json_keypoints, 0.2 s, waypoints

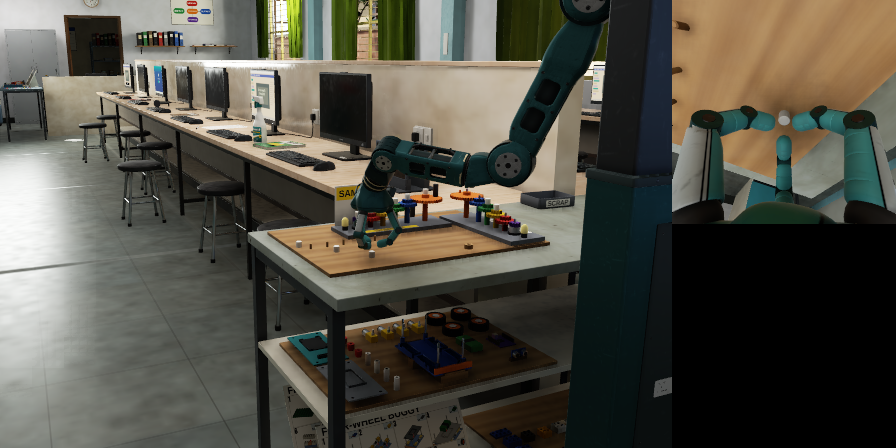R 433 278 803, 0 0 -100, -100 -7 0, 23, tips 0 -20 136, 17 10 136, -17 10 136. Base. Camera -960 968 1241, 89 -38 -24, -40 -92 0
{"arm": {"points": [432.2, 278.1, 923.2, 454.0, 279.7, 803.2, 411.1, 276.7, 803.1], "thumb": [0.0, -20.0, 136.0], "index": [16.9, 9.8, 136.0], "middle": [-17.2, 9.9, 136.2]}, "base": [0.0, 0.0, 0.000]}

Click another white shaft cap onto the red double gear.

{"arm": {"points": [432.3, 278.2, 910.6, 454.0, 279.8, 790.6, 411.1, 276.8, 790.5], "thumb": [0.0, -18.5, 136.0], "index": [16.0, 9.3, 136.1], "middle": [-16.5, 9.3, 136.3]}}
